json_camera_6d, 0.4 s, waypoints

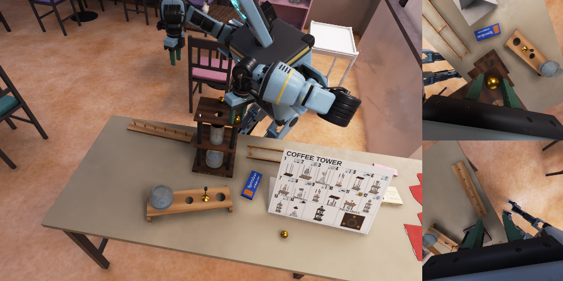R -167 -381 1146, -4 66 75, 39 -68 62, 42. L 99 -86 936, -6 68 73, -84 36 -41, 38. Base. Camera 993, 5 -67 -74
{"right": {"position": [-0.167, -0.381, 1.146], "rotation": [-0.919, -0.321, 0.228, 0.391, -0.679, 0.622], "gripper": 0.042}, "left": {"position": [0.099, -0.086, 0.936], "rotation": [0.544, 0.636, -0.547, -0.837, 0.364, -0.409], "gripper": 0.038}, "base": [0.000, 0.000, 0.000]}

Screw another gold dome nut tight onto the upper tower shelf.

{"right": {"position": [-0.167, -0.381, 1.146], "rotation": [-0.919, -0.321, 0.228, 0.391, -0.679, 0.621], "gripper": 0.042}, "left": {"position": [0.098, -0.086, 0.936], "rotation": [0.639, 0.587, -0.498, -0.767, 0.437, -0.469], "gripper": 0.038}, "base": [0.000, 0.000, 0.000]}
